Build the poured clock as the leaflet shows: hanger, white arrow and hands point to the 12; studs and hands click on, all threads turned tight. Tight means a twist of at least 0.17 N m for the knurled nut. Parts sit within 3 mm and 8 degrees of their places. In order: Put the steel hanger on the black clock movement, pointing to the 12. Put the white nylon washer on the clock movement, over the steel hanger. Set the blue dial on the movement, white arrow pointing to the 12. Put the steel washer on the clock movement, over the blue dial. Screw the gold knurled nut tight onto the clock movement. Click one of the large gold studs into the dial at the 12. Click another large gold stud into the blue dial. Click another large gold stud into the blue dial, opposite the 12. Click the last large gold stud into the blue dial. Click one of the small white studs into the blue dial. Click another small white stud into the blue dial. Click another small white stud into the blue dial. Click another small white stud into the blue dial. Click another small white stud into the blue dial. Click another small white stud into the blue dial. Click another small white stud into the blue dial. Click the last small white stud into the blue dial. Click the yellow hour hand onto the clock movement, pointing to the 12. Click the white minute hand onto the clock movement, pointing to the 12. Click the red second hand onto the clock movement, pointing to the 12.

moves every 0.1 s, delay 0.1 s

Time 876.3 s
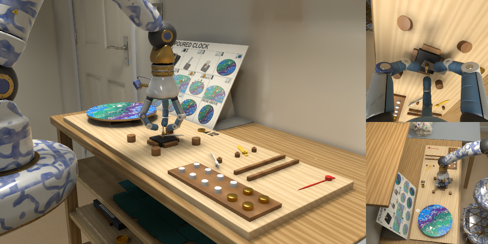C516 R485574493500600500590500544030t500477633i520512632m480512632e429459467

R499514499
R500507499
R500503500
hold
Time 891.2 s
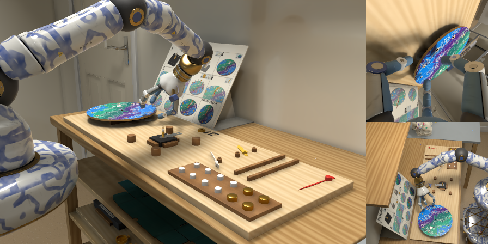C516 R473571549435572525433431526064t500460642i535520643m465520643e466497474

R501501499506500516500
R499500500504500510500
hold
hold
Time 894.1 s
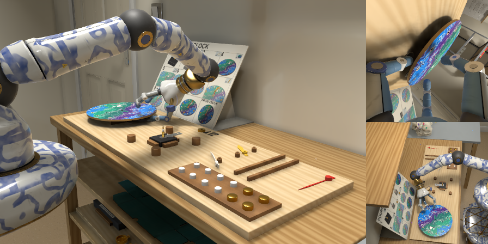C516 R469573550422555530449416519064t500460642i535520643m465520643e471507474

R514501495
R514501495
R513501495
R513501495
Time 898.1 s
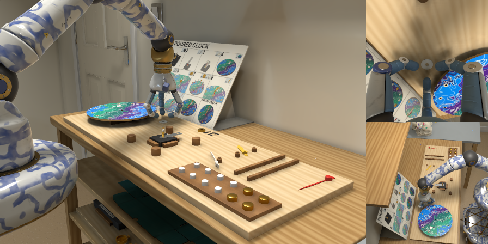C516 R482580546500600500407500536037t500473633i523513633m477513633e444481485

R500506499
R499503499
hold
hold
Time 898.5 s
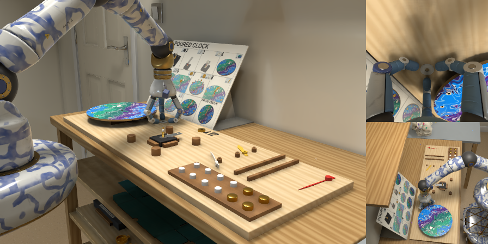C516 R483583546500600500407500536036t500474632i522513632m477513632e445482486

Rt500504501i496498501m504498501
hold
Rt500504500i496497500
R500503500t500503500i496497500m504498500
Rt500503500i496497500m504498500
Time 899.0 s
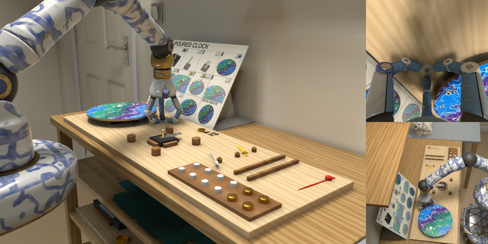C516 R482583546500600500407500536029t500477632i519511632m480511632e445482485

Rt500503501i496498501
Rt500503501i496498501m504498501
Rt500498501i500500501m500500501
Rt500500499i498498498m502499498
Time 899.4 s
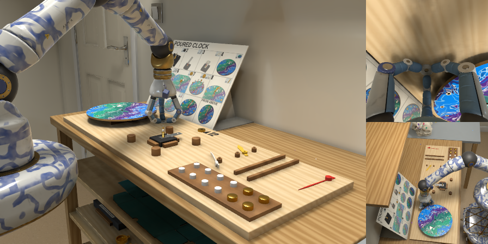C516 R483583546500600500407500536022t500480633i515509633m484509632e445482486

Rt500502498i496498497m504498497
R500500500
R500496500
R500490500
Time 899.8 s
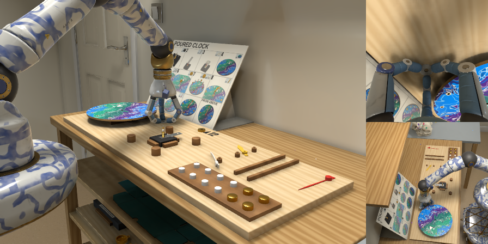C516 R482584546500600500407500536022t500480632i515509632m484509632e445482486

R500484499
R500477497
R501467494
R502467481500504500500
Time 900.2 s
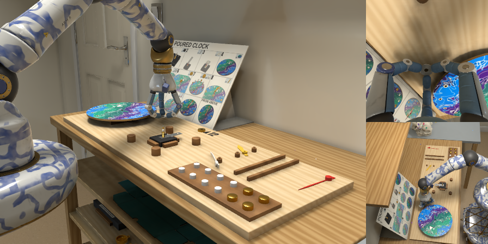C516 R482577545500600500407500536022t500480632i516509632m484509632e443479484

R503477462500512500500
R503489448499521501500
R504495442499528501500
R504499441499532500500
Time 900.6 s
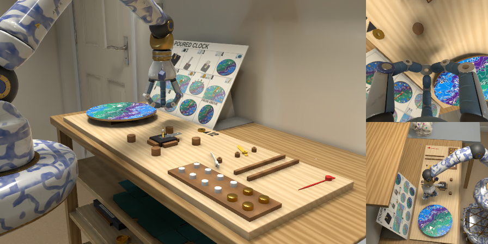C516 R483567531500600500414500551022t500480632i516509632m484509632e440468473

R504500441499533500500
R504500444499533500500
R504500449499533500500
R503502459499531501500
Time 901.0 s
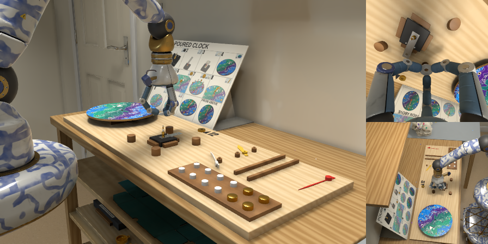C516 R484567507500600501446500584022t500480632i516509632m484509632e434459462

R502505472499525501500
R502506484499517500500
hold
hold
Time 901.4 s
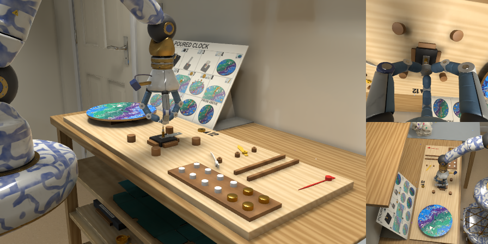C516 R485569494500600500480500598022t500480632i516509632m484509632e432457457

R500500500
hold
R500502500e499501504
R499507501
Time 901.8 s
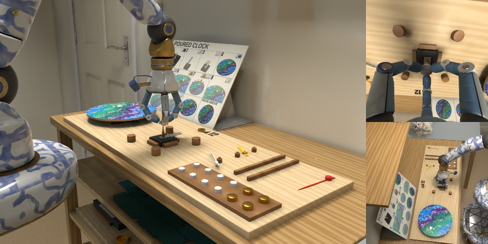C516 R485569493500600500482500598022t500480632i516509632m484509632e432457458

R499515501
R500523500
R500523499
R499515499
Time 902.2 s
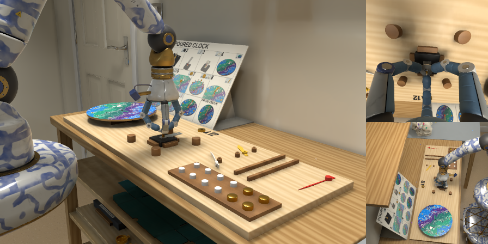C516 R485577493500600500481500598022t500480632i516509632m484509632e434459461

R499507500
R500502500
hold
hold
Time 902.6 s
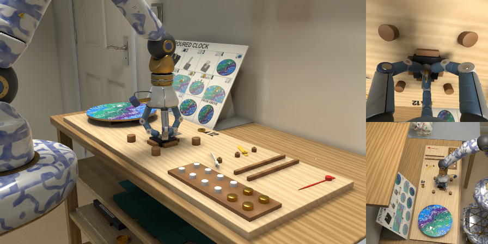C516 R485579493500600500481500598022t500480632i516509632m484509632e436460462

hold
Rt500501499i498499499m502499499
Rt500501500i500499500m501500500
Rt500499500i501500500m499501500
Rt500498500i502501500m498501500
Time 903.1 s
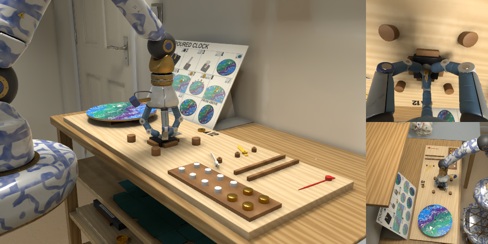C516 R485579493500600500481500598022t500480632i516509632m484509632e436460462

Rt500497500i503502500m497501500
Rt500492500i508505500m493504500
Rt500488503i512507503m489507503
Rt500487507i515509509m485509509
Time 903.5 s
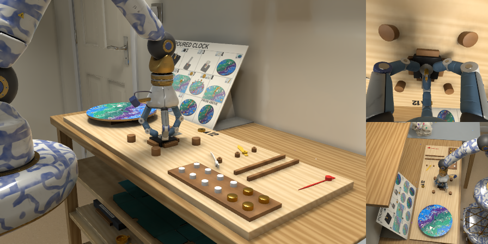C516 R485579493500600500481500598033t500474632i521512632m479512632e436460462

Rt500486513i515509513m482511515
Rt500482511i517510511m477513514
Rt500475508i524514509m469518511
Rt500475502i533519504m460523504
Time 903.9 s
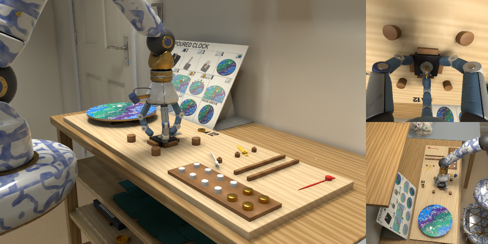C516 R485577493501600501481499598061t500455645i533519643m471517642e435459461

Rt500483500i528516500m461522496
Rt500488500i512507499m477513493
R500496500i501501499m500500499
R500492500i497498500m511494503
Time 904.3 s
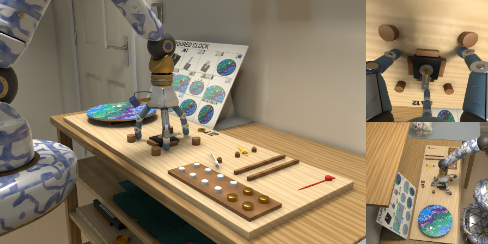C516 R485579493500600500481500598136t500432646i564537646m426543643e436460462

R500485500m512493503
R500477500m507496502
R498471502496497501500
R494467505490491502500
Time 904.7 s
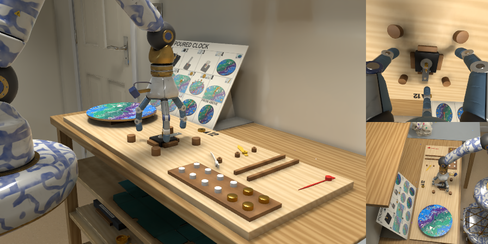C516 R485572493500600500481500598125t500430647i561535646m438536646e433458460

R486469514482484502500
R473475524475478501500
R462484532471475497500
R456493535471473493500
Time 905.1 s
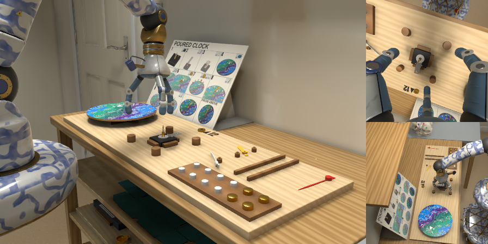C516 R477560500502596472457526587124t500430647i561535646m439535647e429458465

R454499535472472490500
R453502535474471487500
R453503534478470484500
R452503534481468481500e452521533
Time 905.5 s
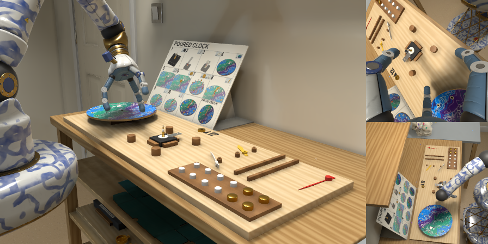C516 R459559514533577445436561547124t500430647i561535646m439535647e419465482

R452503532485467479500
R452503532488466478500
R453502530492464478500
R454502530496462479500
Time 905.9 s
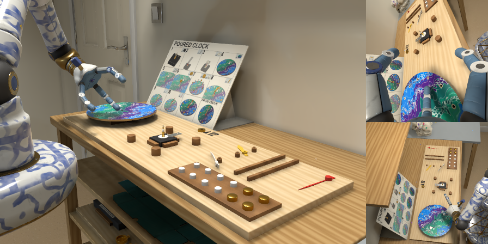C516 R441559529576549458447585503124t500430647i561535646m439535647e399473494

R455502529501460481500
R456502529504459483500
R456502529507457485500
R457503529509456488500
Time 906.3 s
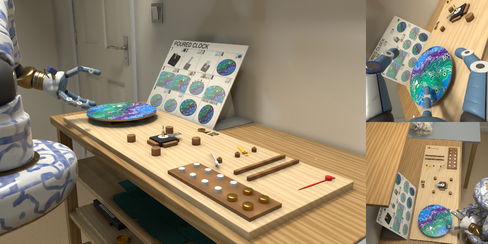C516 R422558543596525510477596482124t500430647i561535646m439535647e380477493

R461506526510455492500
R468510523511453496500
R477515516510456500500
R488518508508464503500
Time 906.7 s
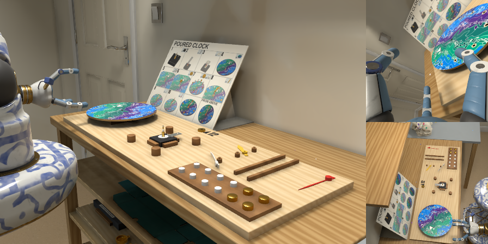C516 R406561556572508569498599490124t500430647i561535646m439535647e369478489

R495515502505475503500
R500508500502488502500
hold
hold
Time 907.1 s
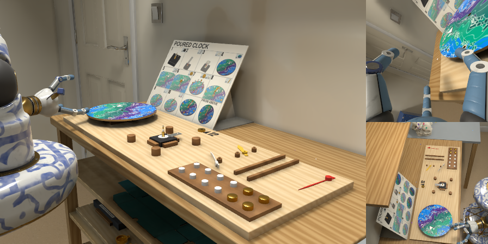C516 R403566558548505587497600496124t500430647i561535646m439535647e368482493

R501500500
hold
B500499500
B500492500
B501480500
B501466500
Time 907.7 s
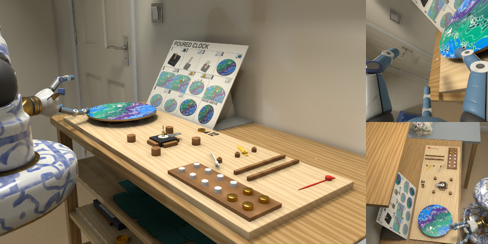C516 R404566557548505587497600495124t500430647i561535646m439535647e369482492

B501455500
B501448499
B501445499
B501448500
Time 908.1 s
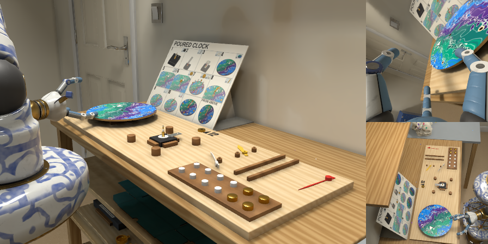C516 R415566543548505587497600495124t500430647i561535646m439535647e380482478

B501455500
B501467500
B501481500
hold
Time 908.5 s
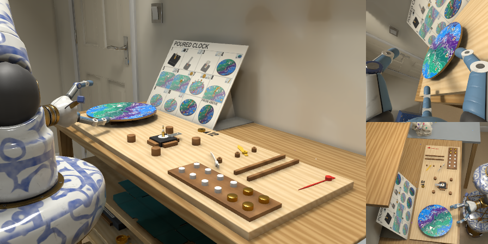C516 R427566528548505587497600496124t500430647i561535646m439535647e391482463

hold
hold
hold
R501505502
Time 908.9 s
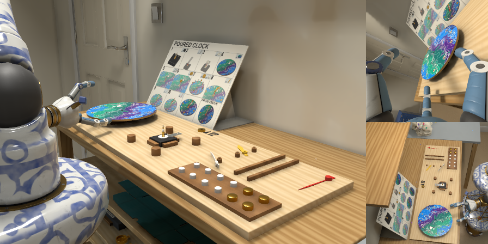C516 R428566527548505587497600496124t500430647i561535646m439535647e392482462

R503511506
R507515514
R511514521
R513509526
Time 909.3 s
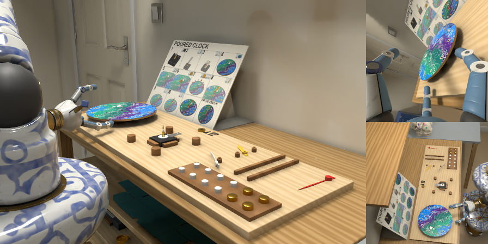C516 R429570530549505587497600496124t500430647i561535646m439535647e393486465

R514502526
R511498520
R508498513
R504498506
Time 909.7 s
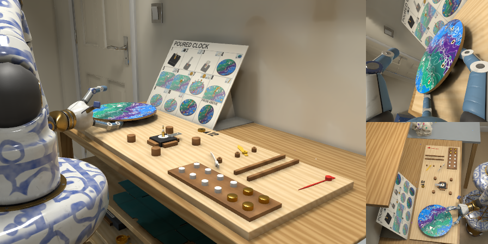C516 R435572540549505587497600496124t500430647i561535646m439535647e396490469

hold
hold
hold
Rt500517502m501499500
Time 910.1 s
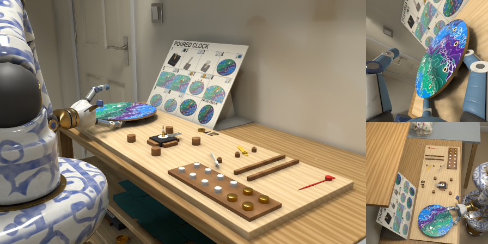C516 R436571542549505587497600496124t500430647i561535646m439535647e397489469

Rt500528503
Rt500524503m502498500
Rt500531496i501500500m502498499
Rt500533489i499499500
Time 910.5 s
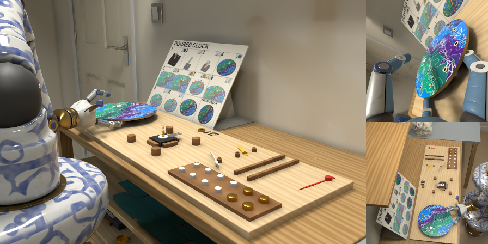C516 R436571542548505587497600496105t500457650i561535646m441534647e397489469

Rt500532486m500499499
Rt500529481m498500500
Rt500523483m497500501
Rt500518487i499499501m497500502
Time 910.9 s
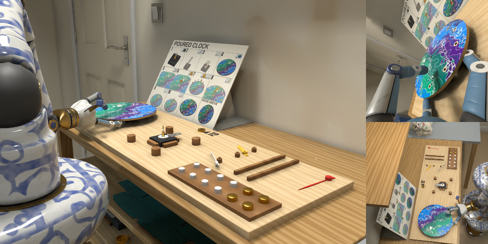C516 R436571542549505587497600496077t500499631i560535646m441534646e397489469

Rt500515490m498500502
Rt500514491m500501501
Rt500513490m503500501
R500499500t500512491m505499500
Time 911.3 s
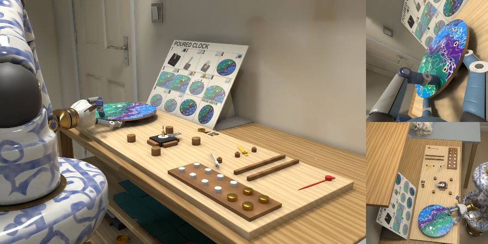C516 R436571542549505587497600496090t500517619i560535647m438536647e397489469

R500497500501500499500t500512492i499497501m504498499
R500496500503500498500t500512482i499493500m501497498
R500494500504500497500t500514475i498487501m500492499
R500490500504500497500t500514477i498481501m500485500
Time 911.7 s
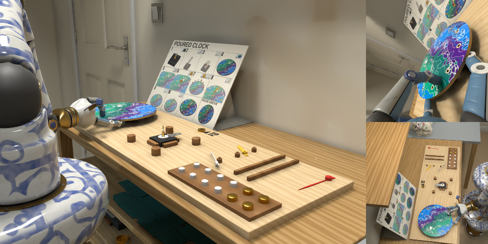C516 R436569542549502587499600498095t500522620i560541646m440541645e397489469

R502483497503502499500i495480501m503481502
R505477493501506500500
R510477484501513499500i500492502m500489504
R515482476501520499500i500486503m500482505
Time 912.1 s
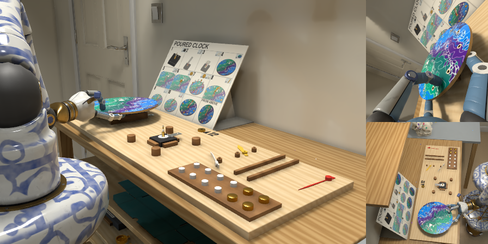C516 R437562539554499584500600501097t500523619i560541645m440542644e397486466

R519491470501525500500i498481504m500482505
R522497468501527500500i494479505m505480505
R522500468501528499500i491477504m510476504
R522500468500528499500i489476503
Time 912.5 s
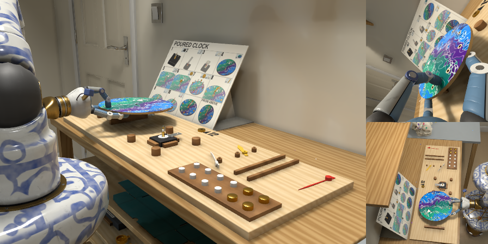C516 R446559526580499561501600501098t500522621i561542646m437542647e396482463

R522500468500528500500
R523500468501528500500
R523500468501528499500
R523501469500527499500
